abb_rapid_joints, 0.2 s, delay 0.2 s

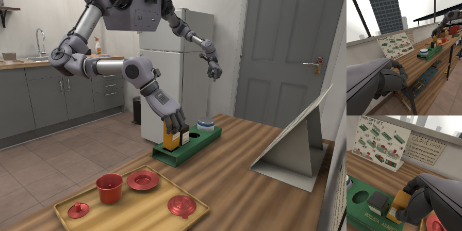R joints -13 40 112 42 -58 30, 432 -386 141, -3 34 -94, 98 -16 -9, 35, tips 15 21 124, 23 71 125, 5 71 125, -13 71 121, -32 65 109. L joints -30 70 116 109 -36 -35, 330 331 167, -13 -43 -89, -80 57 -16, 0, tips 33 -78 95, 26 -111 121, 5 -40 64, -11 -38 59, -27 -36 55. Torso joints 573. Base. Camera 754 -1034 435, -42 84 -34, 89 45 3
T_ROB_R: MoveAbsJ [-12.8,40.3,111.8,41.6,-57.5,29.8], vmax, fine, tool0;
T_ROB_R: g_MoveTo 34.8;
T_ROB_R: Set_thumb [15.1,21.4,124.2];
T_ROB_R: Set_index [22.6,71.1,125.1];
T_ROB_R: Set_middle [5.0,71.2,125.3];
T_ROB_R: Set_ring [-12.9,70.7,121.5];
T_ROB_R: Set_little [-31.9,65.3,109.5];
T_ROB_L: MoveAbsJ [-30.2,69.6,116.3,108.6,-36.3,-35.0], vmax, fine, tool0;
T_ROB_L: g_MoveTo 0.0;
T_ROB_L: Set_thumb [32.6,-77.9,94.6];
T_ROB_L: Set_index [26.5,-110.6,121.3];
T_ROB_L: Set_middle [5.0,-40.1,63.8];
T_ROB_L: Set_ring [-11.3,-37.8,58.5];
T_ROB_L: Set_little [-26.8,-36.0,54.7];
Set_torso [573.0];
Set_base [0.0,0.0,0.0];

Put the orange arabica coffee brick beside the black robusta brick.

T_ROB_R: MoveAbsJ [-10.7,41.0,108.6,46.4,-58.3,27.9], vmax, fine, tool0;
T_ROB_R: g_MoveTo 20.0;
T_ROB_R: Set_thumb [16.6,40.8,119.3];
T_ROB_R: Set_index [21.7,59.7,122.3];
T_ROB_R: Set_middle [5.0,64.7,123.4];
T_ROB_R: Set_ring [-12.8,67.3,121.2];
T_ROB_R: Set_little [-31.5,65.4,109.5];
T_ROB_L: Set_thumb [32.5,-78.1,94.8];
T_ROB_L: Set_index [26.4,-110.6,121.3];
T_ROB_L: Set_middle [5.0,-39.5,63.8];
T_ROB_L: Set_ring [-11.1,-37.9,58.4];
T_ROB_L: Set_little [-26.7,-36.6,54.8];
